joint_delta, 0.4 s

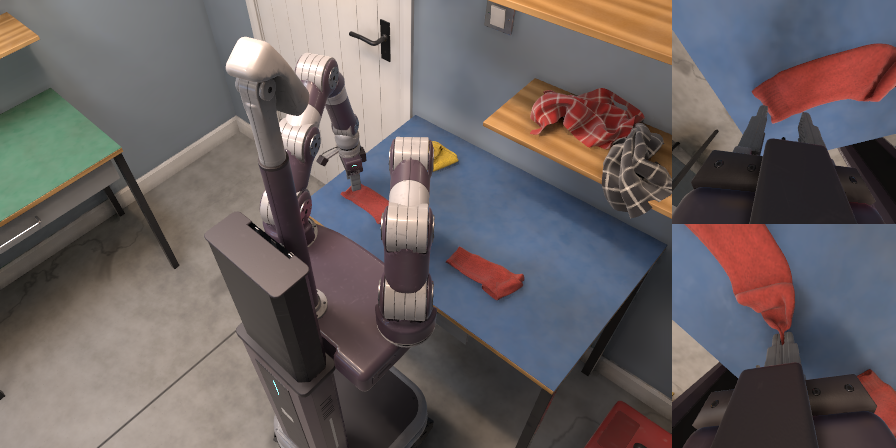R joints -38 20 47 90 30 10 -51, 365 73 801, 12 21 -97, 86 -51 0, 4. L joints 21 38 5 118 7 18 -57, 395 308 825, 2 -4 -100, -49 -87 2, 46. Torso joints 655. Base. Camera -427 -601 2066, 41 51 -76, 71 -70 -9

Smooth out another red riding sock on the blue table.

R515443600441573523368496 L489484522506605493269507
